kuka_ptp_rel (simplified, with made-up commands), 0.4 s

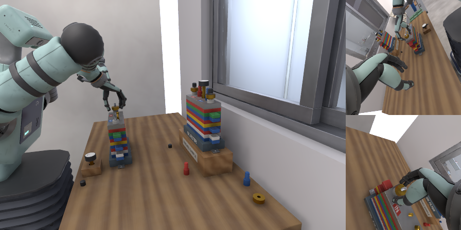R joints 132 41 -83 120 -127 87 -116, 419 70 979, 1 0 -100, 91 42 0, 39, tips 12 14 105, 20 64 106, 6 65 106. L joints 99 127 -64 122 -62 84 117, 371 339 1042, 0 0 -100, -50 87 0, 34, tips 13 -16 104, 20 -62 105, 5 -63 105. Torso joints 136. Base. Camera 450 -800 1180, 23 93 -28, 97 -25 -5

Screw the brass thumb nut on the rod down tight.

R: PTP_REL {A1 -9.35, A2 6.23, A3 5.21, A4 -2.80, A5 17.90, A6 -20.27, A7 -39.78}
R: GRIP(27.5)
R: SET_thumb({thumb_x 0.8, thumb_y 6.5, thumb_z 0.0})
R: SET_index({index_x 0.0, index_y -5.8, index_z 0.0})
R: SET_middle({middle_x 0.1, middle_y -5.8, middle_z -0.1})
L: PTP_REL {A1 0.02, A2 0.19, A3 -0.13, A4 -0.03, A5 0.11, A6 0.03, A7 -0.27}
L: GRIP(34.5)
